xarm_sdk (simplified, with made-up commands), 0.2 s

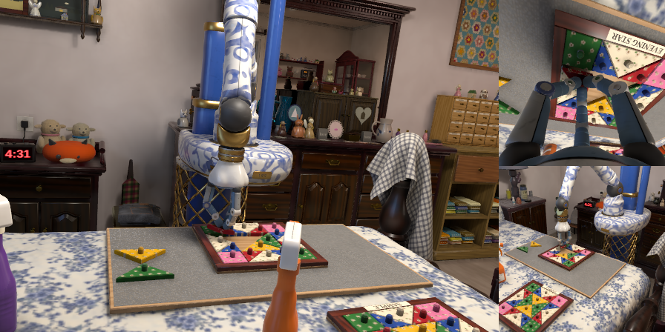R 443 -141 59, 0 -1 -100, 29 96 -1, 5, tips 0 -10 145, 10 5 145, -9 5 146. Base. Camera 1337 -452 388, -91 37 -20, 35 93 10
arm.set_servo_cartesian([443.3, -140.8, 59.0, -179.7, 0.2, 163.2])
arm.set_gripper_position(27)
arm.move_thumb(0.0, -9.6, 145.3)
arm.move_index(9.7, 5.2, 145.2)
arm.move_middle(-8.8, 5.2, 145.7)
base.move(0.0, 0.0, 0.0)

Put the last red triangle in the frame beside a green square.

arm.set_servo_cartesian([445.2, -140.2, 56.8, -179.7, 0.2, 164.9])
arm.set_gripper_position(0)
arm.move_thumb(0.0, -8.2, 144.7)
arm.move_index(6.9, 3.8, 144.4)
arm.move_middle(-6.2, 4.8, 144.5)
base.move(0.0, -0.1, 0.0)
